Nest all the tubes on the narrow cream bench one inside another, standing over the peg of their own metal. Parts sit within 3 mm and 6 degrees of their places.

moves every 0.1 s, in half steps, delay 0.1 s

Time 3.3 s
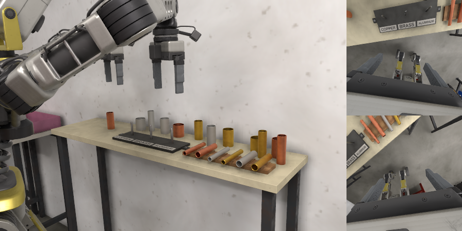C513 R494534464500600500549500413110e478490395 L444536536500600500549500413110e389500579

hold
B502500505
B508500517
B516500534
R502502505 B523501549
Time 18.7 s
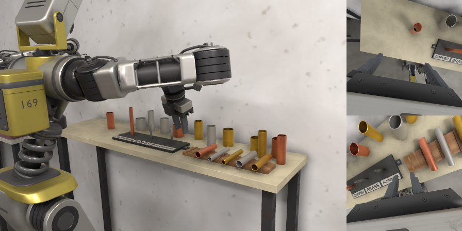C513 R505578516516593534562518424031e520516432 L396556601511598514578500437110e321518584

R546516450509484468500
R547516453509484468500
R541518459509484471500
R529520468507488474500
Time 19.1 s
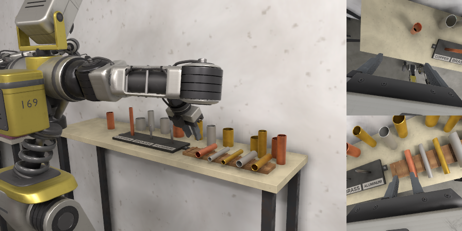C513 R515582505533583545575505434031e509526410 L396556601511598514578500437110e321518584

R518520480505492482500
R508516493503496490500
R504512497
hold
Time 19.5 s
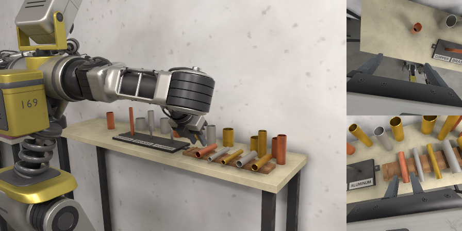C513 R518586502539579548578500437031e506527406 L396556601511598514578500437110e321518584

hold
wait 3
R502510501
R501524503
R499538502
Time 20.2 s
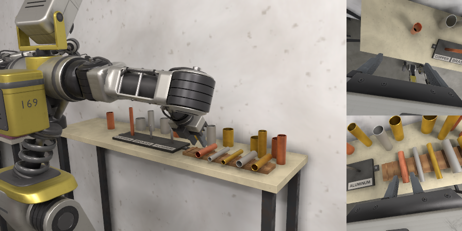C513 R518588502539579548578500437031e507527407 L396556601511598514578500437110e321518584

R500544500
R500536500
R500522500
R500510500
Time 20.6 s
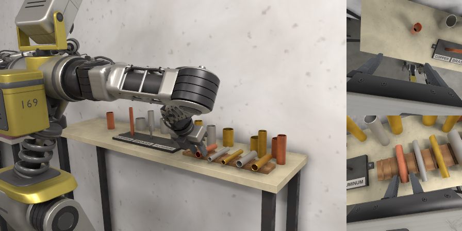C513 R518595502539579548578500437031e509527410 L396556601511598514578500437110e321518584

hold
hold
R500500500500500500469
hold
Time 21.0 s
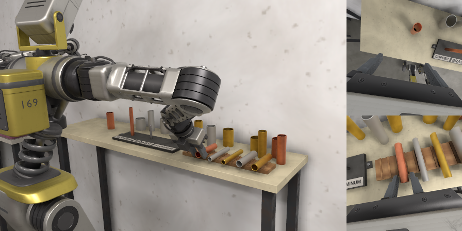C513 R518596502539579548578500437031e509527410 L396556601511598514578500437110e321518584

hold
hold
R500498500
R500488500
R500474500
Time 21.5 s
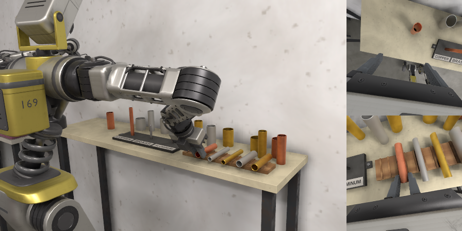C513 R518595502538579548578500437021e509527409 L396556601511598514578500437110e321518584

R500452500
R500440500
R500446500
R500464500
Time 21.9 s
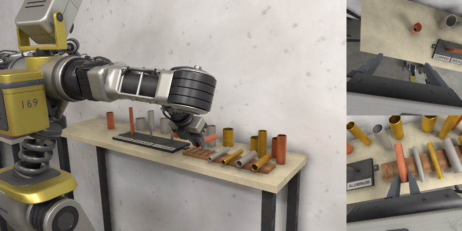C513 R518585502538579548578500437021e506527406 L396556601511598514578500437110e321518584

R502482501
hold
R500500500
hold
R497500501
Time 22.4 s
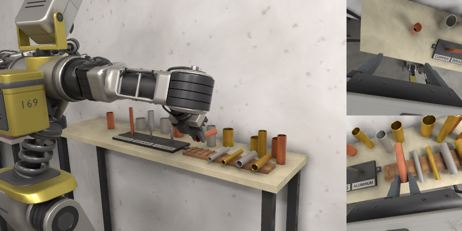C513 R518582502539579548578500437021e506527405 L396556601511598514578500437110e321518584

R493496508498502503500
R486490517497504510500
R473480533494510519500
R459474546491514525500
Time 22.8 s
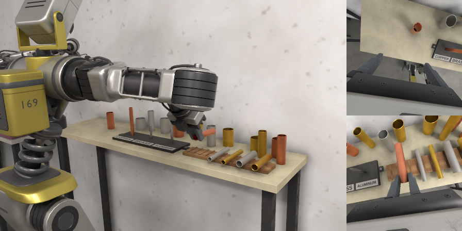C513 R515580506534583544575504434021e511525412 L396555601511598514578500437110e321518584

R450470552488516530500
R449468554489518533500
R449468554489518533500
R448468556490518531500
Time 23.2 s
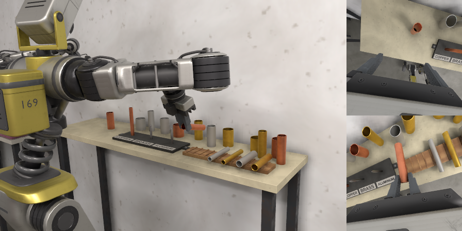C513 R505575516521592534565513425021e518519427 L396556601511598514578500437110e321518584

R447466555489518533500
R447466555489518533500
R447466555489516533500
R446466557489516533500
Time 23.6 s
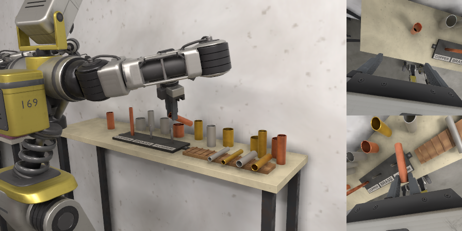C513 R492567530499597523548520415021e522512451 L396556601511598514578500437110e321518584

R447464558489518533500
R448464556490518531500e490480568
R447464555490518531500
R448464556489518533500
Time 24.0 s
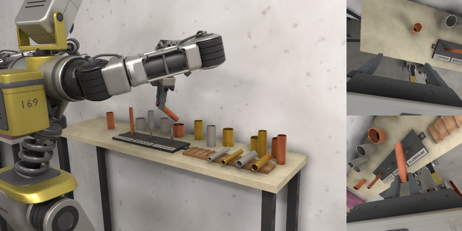C513 R481559542478596516531522408021e520508466 L396555601511598514578500437110e321517584

R447464558489518533500
R447464558489518533500
R447462558490518531500
R447462558490518531500
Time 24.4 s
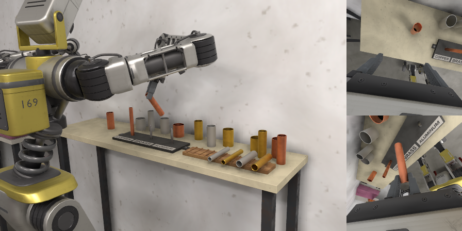C513 R471552553459591512515520403021e518508477 L396556601511598514578500437110e321517584

R447462558489518533500
R450462557489518533500
R450464557489518533500e473504549
R450466557489518533500
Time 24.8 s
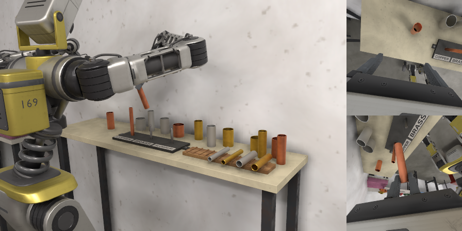C513 R458543567438577511496511401021e511510492 L396556601511598514578500437110e321517584

R455470553490518531500
R460478547491516529500
R473494533492512523500
R486508517494508515500
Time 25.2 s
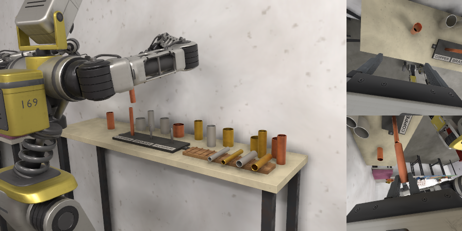C513 R450539577424564513484501401021e506514499 L396556601511598514578500437110e321518584

R494514506
R500516500
R500510500500502500500
hold
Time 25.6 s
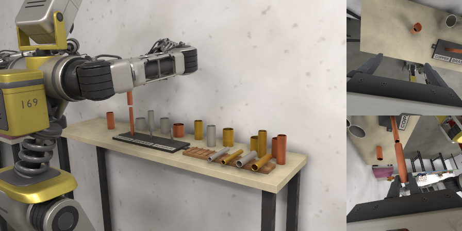C513 R449541578423562514481500402021e506516499 L396556601511598514578500437110e321518584

hold
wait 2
R503506499
R503514499
R503522499
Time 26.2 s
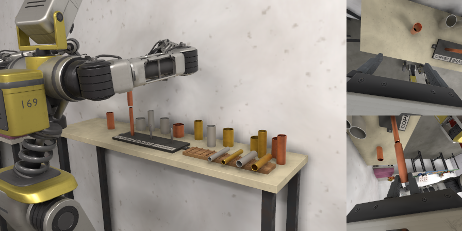C513 R450543578423562515481500402021e507517499 L396556601511598514578500437110e321518584

R501524498
R500528500
R500532500
R500542500
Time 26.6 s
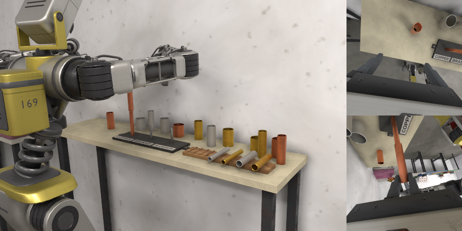C513 R450549577423562515481500402021e507520499 L396556601511598514578500437110e321518584

R500552500
R500558500
R500560500e500522500
R500562500
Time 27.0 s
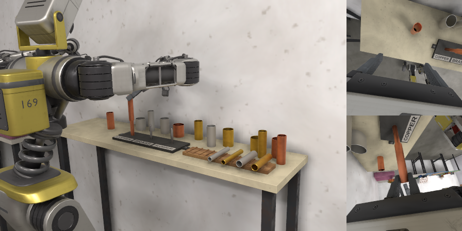C513 R450561577423562515481500402021e507526499 L396556601511598514578500437110e321518584

R500560500
R500550500
R500540500
R500526500
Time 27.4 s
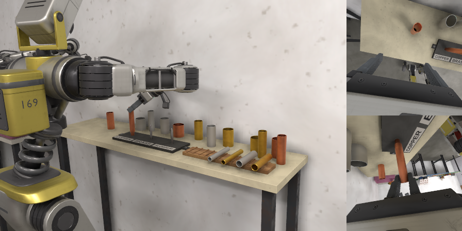C513 R450573578423562515481500402021e507531499 L396556601511598514578500437110e321518584

R500516500
R500506500
hold
hold
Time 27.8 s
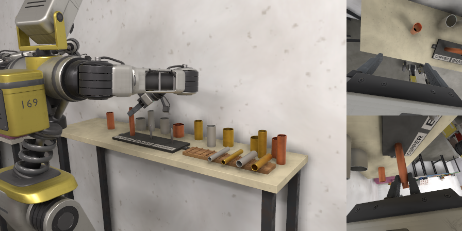C513 R450575578423562515481500402021e506533499 L396556601511598514578500437110e321518584

R500502500500500500516
hold
R500500500
hold
R500498500
R500496500
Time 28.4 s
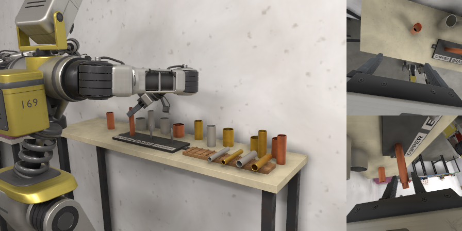C513 R450575578423562515481500402037e506533499 L396556601511598514578500437110e321518584

R500488500
R500476500501498498500
R506464494503494490500
R512452486508490482500
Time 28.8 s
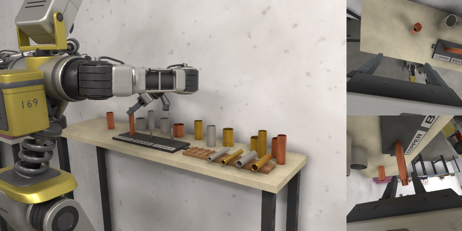C513 R450571577423563514482501402037e507529499 L396556601511598514578500437110e321518584

R525450475510486474497
R537458463510484469500
R546472450510484469500
R553484442512484470500
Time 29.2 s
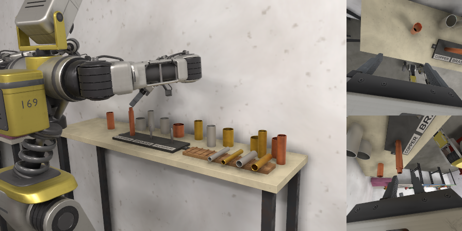C513 R456562571436576512494510401034e511518493 L396556601511598514578500437110e321518584

R558492436512484470500e529464443
R563500432510484469500e528466438
R568508428510484469497e527474430
R570512424510484469500
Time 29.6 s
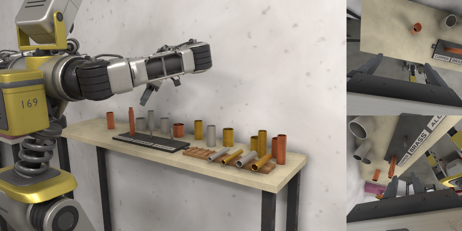C513 R469560557454588513509519402034e517512479 L396556601511598514578500437110e321517583

R572514423510484469500
R573516422510484469500
R573518422510484469500
R573516422513484468500
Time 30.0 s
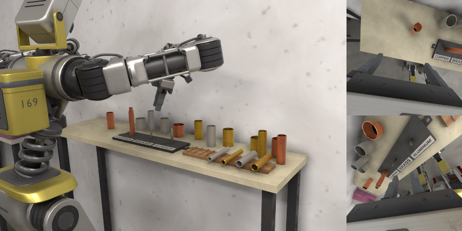C513 R484564540473595516525523406031e522511460 L396556601511598514578500437110e321517583

R573514422511484467497e503506401
R573514422510484469500e494510403
R574514424510484469500e488520397
R575516423510484469500e479528397
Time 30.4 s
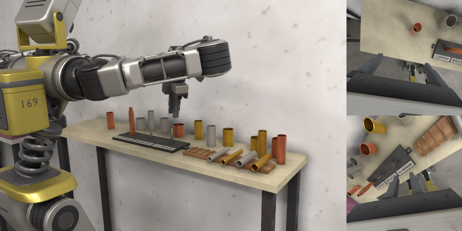C513 R500567523494597523542524412028e521514437 L396556601511598514578500437110e321517583

R572514423510484469500
R572514423510484469500
R571514425510484469497
R569518426510484469497
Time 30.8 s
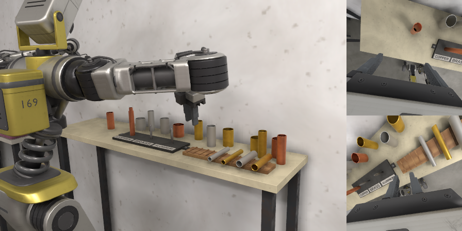C513 R516570506513594532557519420026e512522414 L396556601511598514578500437110e321517583

R566520431511484467500
R560526437511486467500
R556534444512486470500e427528430
R550542452512484470500e431526443
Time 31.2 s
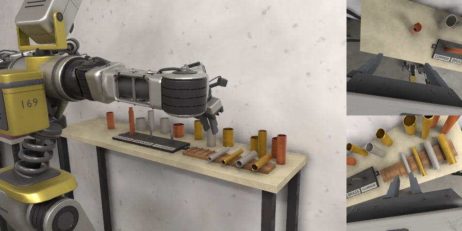C513 R529575492530586542569511429025e497529396 L396556601511598514578500437110e321517583

R538546464509486471500
R524550477507488474500
R513542489507492483500
R505528496504496493500
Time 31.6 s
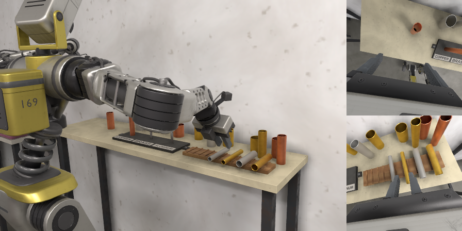C513 R536584485540576550577502436025e489531391 L396556601511598514578500437110e321517583

R500514500
hold
hold
hold
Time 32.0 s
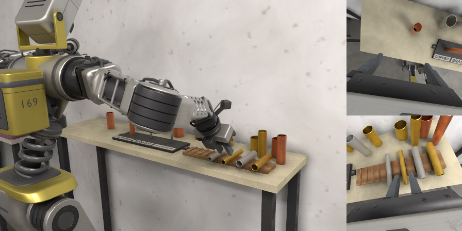C513 R537588485542574552578500437025e489531390 L396556601511598514578500437110e321517583

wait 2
R497510501
R496522500
R497534498
R498540499
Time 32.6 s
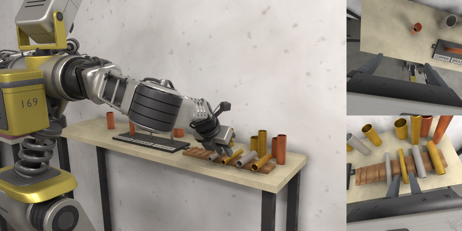C513 R536590485542574553578500437025e489531391 L396556601511598514578500437110e321517583

R500532500e515494510
R500520500
hold
hold
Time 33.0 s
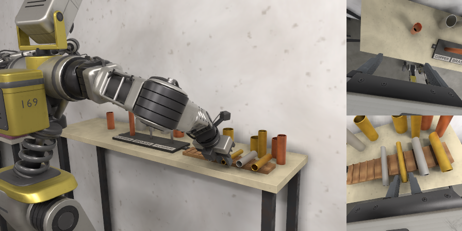C513 R536597485542574552578500437025e491530392 L396556601511598514578500437110e321517584

R500500500
R500500500498500499475
hold
hold
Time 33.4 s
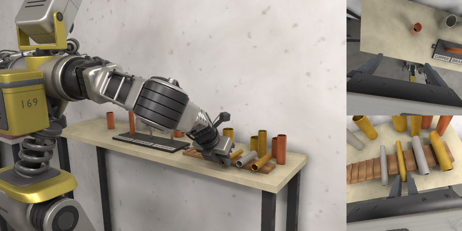C513 R536597485542574552578500437015e492530392 L396556601511598514578500437110e321517583

hold
R500494500
R500482500
R500464500
R500444500
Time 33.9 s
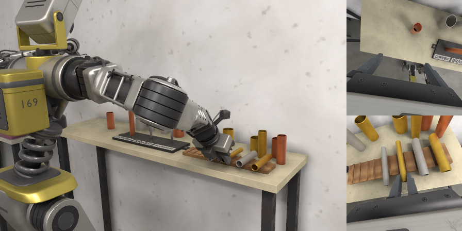C513 R536593485542575552578500437015e491530392 L396556601511598514578500437110e321517583

R500442500
R500456500
R500474500
R500490500
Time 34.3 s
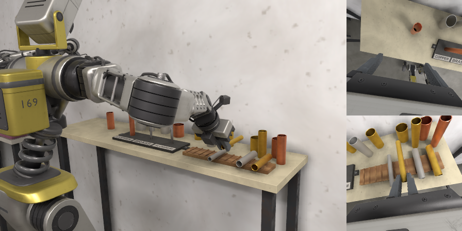C513 R536584485542575552578500437015e488528390 L396556601511598514578500437110e321517583

hold
hold
R497492505500502504500
R491484511499506511500
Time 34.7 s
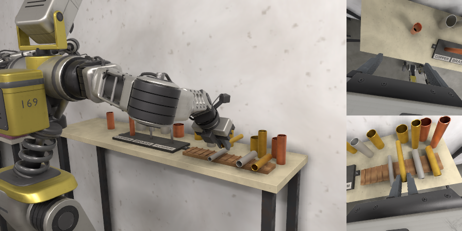C513 R536583485541575552578501437015e489528390 L396556601511598514578500437110e321517583

R477476524495510518500e530504524
R465472538491514525500e551502540
R457470549488516530500
R453474556487516532500
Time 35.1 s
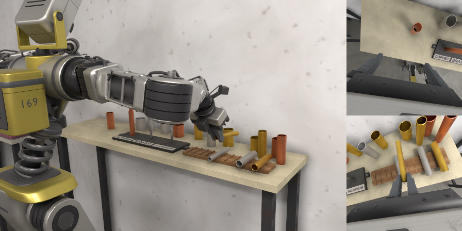C513 R529577493532585543570509429015e499527398 L396556601511598514578500437110e321517583

R449472559489518533500
R447472558489518533500
R446472559489518533500
R448474560489518533500
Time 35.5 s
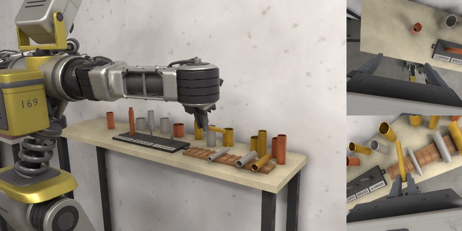C513 R520572504517593533558517421015e510524411 L396556601511598514578500437110e321517584

R448474560489518533500
R448472560489516533500e530466585
R448470560489516533500
R448470560490518531500
